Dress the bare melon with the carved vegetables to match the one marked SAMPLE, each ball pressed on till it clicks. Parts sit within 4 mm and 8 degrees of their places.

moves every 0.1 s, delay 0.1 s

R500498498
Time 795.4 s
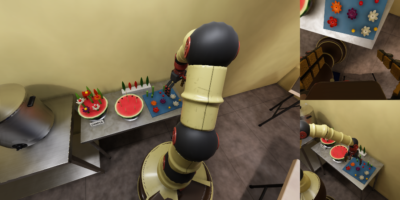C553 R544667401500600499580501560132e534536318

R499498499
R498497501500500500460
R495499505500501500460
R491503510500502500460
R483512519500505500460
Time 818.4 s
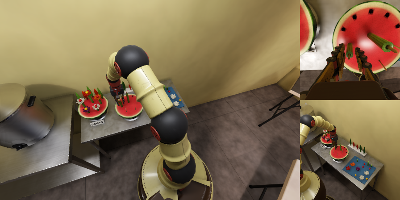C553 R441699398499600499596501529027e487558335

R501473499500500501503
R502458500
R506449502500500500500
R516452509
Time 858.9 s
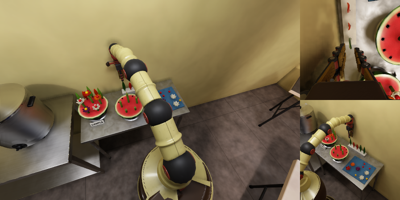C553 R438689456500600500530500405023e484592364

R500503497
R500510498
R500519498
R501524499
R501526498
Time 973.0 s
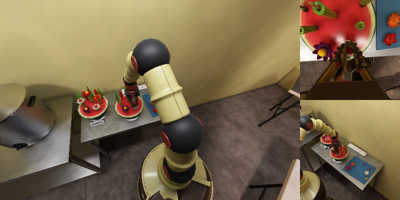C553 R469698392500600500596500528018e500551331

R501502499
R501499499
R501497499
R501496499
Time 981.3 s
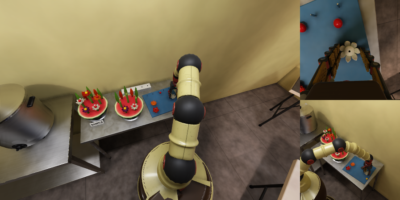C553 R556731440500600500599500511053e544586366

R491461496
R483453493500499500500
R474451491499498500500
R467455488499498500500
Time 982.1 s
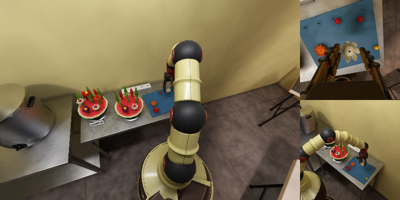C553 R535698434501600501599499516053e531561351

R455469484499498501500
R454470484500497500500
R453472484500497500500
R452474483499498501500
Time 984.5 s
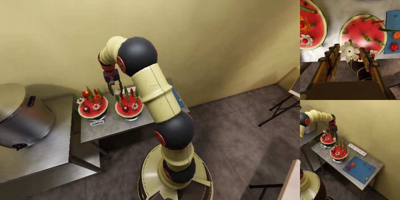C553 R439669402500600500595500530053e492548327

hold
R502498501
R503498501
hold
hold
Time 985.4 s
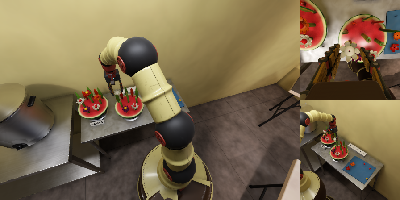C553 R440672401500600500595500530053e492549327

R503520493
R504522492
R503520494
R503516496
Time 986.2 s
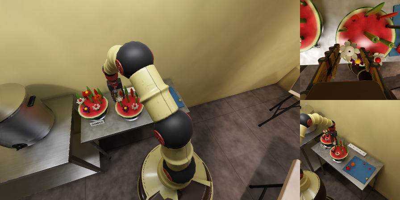C553 R441686398500600500595500530053e490553330

R501511500
R501510500
R501508499
hold
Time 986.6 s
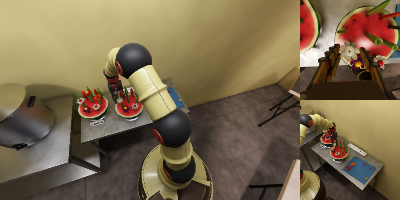C553 R441691398500600500595500530053e489555332

R502500499
hold
hold
R501499500500500500514
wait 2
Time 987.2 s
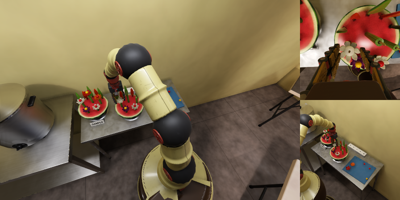C553 R441691399500600500595500530053e488555332

hold
hold
hold
hold
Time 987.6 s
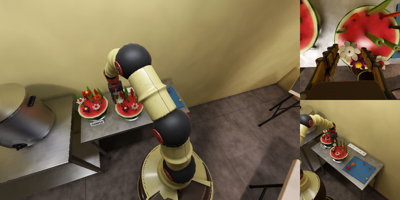C553 R441691398500600500595500530067e488556332

hold
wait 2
R502496500
R502493500
R501484500
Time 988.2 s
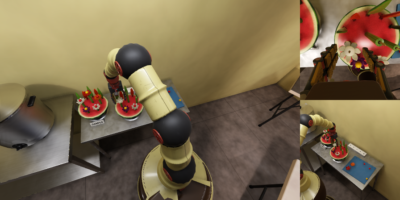C553 R441691399500600500595500530067e489555331

R503474500500499500467
R511462505500497500500
R521456512500494500500
R532461520499491500500
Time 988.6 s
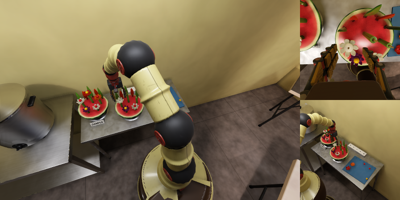C553 R444679400500600501594500533066e495549328

R541472526499489500500
R546485530500489500500
R548492531500489499500
R549499530500489499500
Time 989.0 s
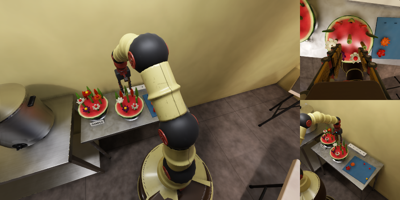C553 R460669411499600500588501548035e503547331

R548503529500489499500
R548509528501489499500
R547511529501489499500
R546515528501489499500
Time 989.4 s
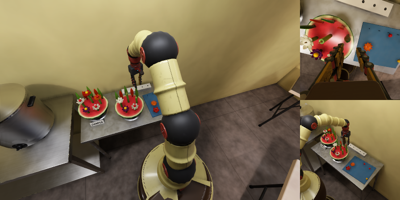C553 R480671424499600500579501562034e510551338

R545519528501489499500
R544522526501489499500
R542525526501489500500
R540528525501489500500
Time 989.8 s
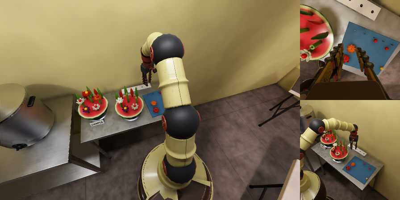C553 R499680436499600499567501574034e517558349

R538531523501489499500
R536535521501488499500
R533538519501488499500
R529542517501489499500
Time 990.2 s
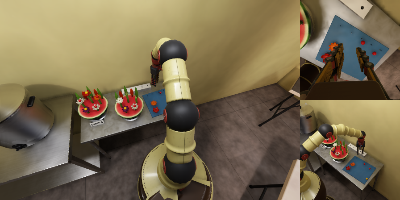C553 R517697447499600499552501586034e523571360

R524545515502490499500
R519549511502491500500
R513548507501492500500
R507538503501495499500
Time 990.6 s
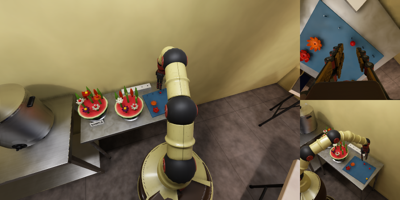C553 R526718453499600499539501592034e528586369

R502525501
R499511499
R498504497
R499500498
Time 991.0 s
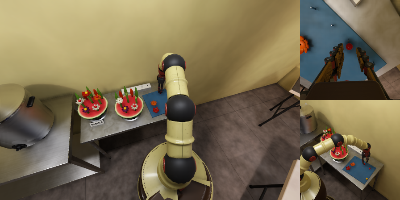C553 R526725453500600500538500593034e528590371

hold
hold
hold
hold
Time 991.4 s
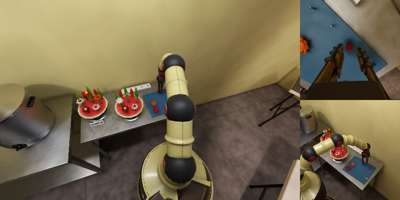C553 R526726453500600500538500593034e528590371

hold
R499497498
R498497497
hold
R499498498
hold
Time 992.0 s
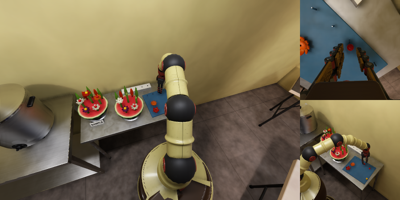C553 R526725453500600500538500593034e527590371

hold
R500502499
R500507499
R500510499
R500510499
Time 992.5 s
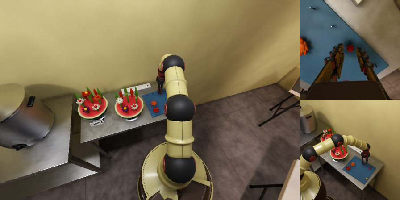C553 R526729453500600500538500593034e527592372

R500508498
R500506498
R499502499
hold
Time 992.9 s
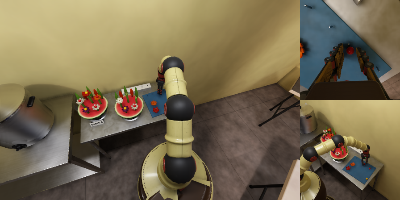C553 R526732453500600500538500593034e527595373

hold
R500497499500500500466
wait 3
R500498498
hold
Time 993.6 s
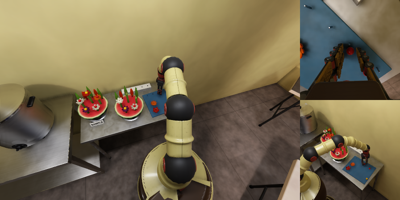C553 R526732453500600500538500593034e527595373

hold
hold
hold
hold
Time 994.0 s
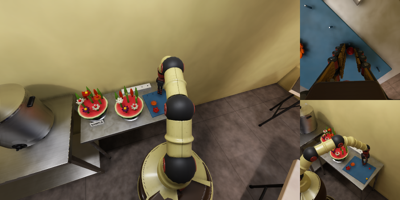C553 R526732453500600500538500593019e527595373

hold
hold
hold
hold
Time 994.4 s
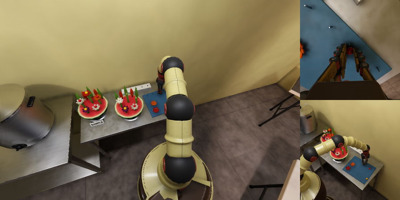C553 R526732453500600500538500593018e527595373

R500496499
R500493499
R500485499
R500475497
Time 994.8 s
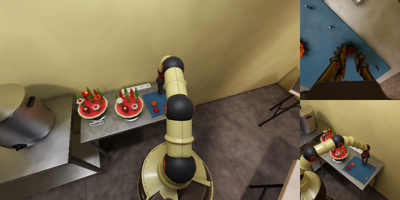C553 R526728453500600500538500593018e527593372

R499460494500504500500
R499450490500508500500
R496446484500510500500
R493449478499511500500
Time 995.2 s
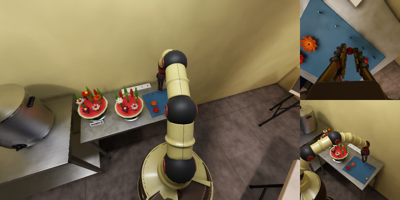C553 R525711450500600501546499589018e527578364

R487454472499512500500
R481460467499512501500
R475466464499511501500
R471470463498511500500
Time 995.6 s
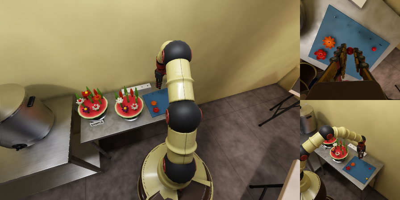C553 R516692435500600501562499578018e524562352

R467476463498512500500
R463480463499512500500
R460484464499511500500
R458486466499511501500
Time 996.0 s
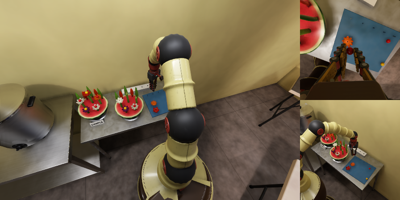C553 R503685423501600501573499568018e517552340

R456488468499512501500
R454490469499512501500
R452492471499511501500
R451493473499511501500
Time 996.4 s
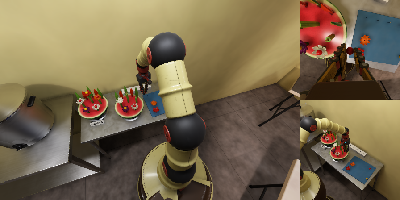C553 R483681410500600501584499555018e510547331

R450494476499512501500
R449496479499512501500
R448497482500511501500
R448498485500511501500
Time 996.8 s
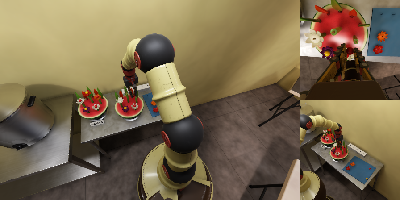C553 R459680401501600501593499538018e501547327

R448499491500510501500
R451501496499508501500
R463501501
R477502503500501501500
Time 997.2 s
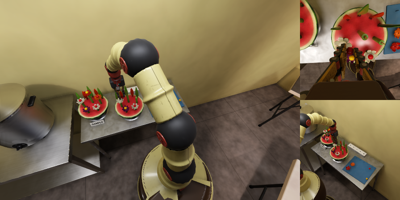C553 R441681400501600500596499529018e492551329

R490501503
R498500501
hold
hold
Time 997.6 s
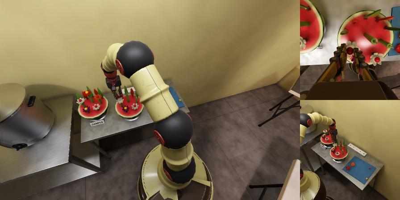C553 R439681400500600500596500529018e490552330

hold
hold
R502499501
R502499502
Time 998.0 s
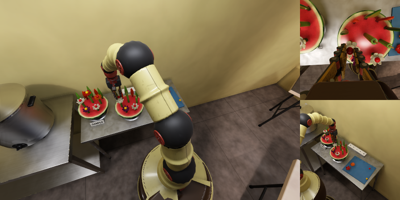C553 R439681401500600500596500529018e490553330

R502499501
hold
hold
R503501495
R504504492
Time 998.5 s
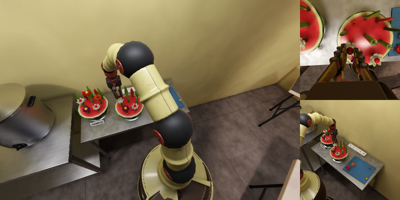C553 R439682401500600500596500529018e490553330

R503506493
R502507496
R502508499
R502508500
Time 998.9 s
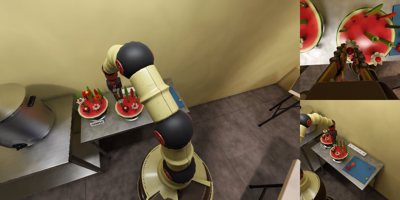C553 R440685399500600500596500529018e490553330

R501507500
R501507499
R501507499
R502509499
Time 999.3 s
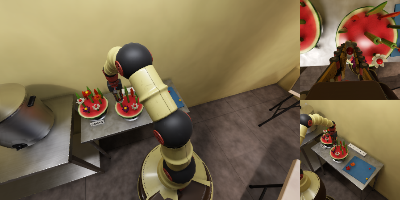C553 R440688399500600500596500529018e489555331

R502510499
hold
hold
R501505499
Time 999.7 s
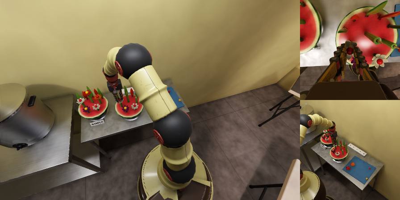C553 R439688400500600500596500529018e488555333

R501502499
R501499499
R502497499
hold
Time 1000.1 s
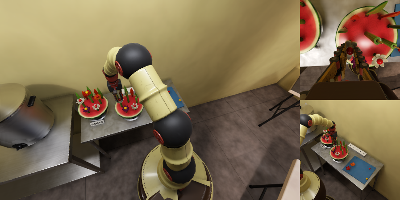C553 R440688399500600500596500529018e489555331

hold
R501496500500500500510
hold
hold
hold
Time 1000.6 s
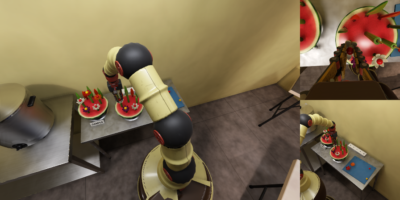C553 R440688398500600500596500529018e489554330

hold
hold
hold
Re497499505
hold
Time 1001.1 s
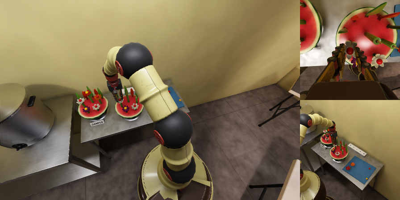C553 R440687399500600500596500529028e489554331

hold
R502500499
hold
hold
